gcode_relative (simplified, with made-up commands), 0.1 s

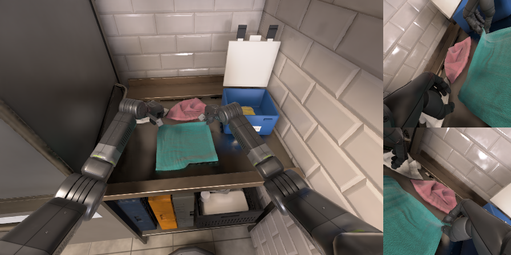R 658 -144 903, 19 10 -98, 97 16 21, 0, tips 15 39 124, 22 51 126, 7 48 126, -12 47 121, -27 49 109. L 674 101 922, 24 9 -97, -81 57 -15, 22, tips 15 -28 124, 21 -66 125, 4 -66 125, -12 -66 122, -28 -68 109. Base. Head -6 46. Camera 74 -8 1475, 69 -7 -72, -10 -100 0

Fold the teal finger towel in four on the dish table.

T2 G91 G1 X-1.1 Y-1.8 Z0.6 A-1.7 B1.0 C3.5 S22.1
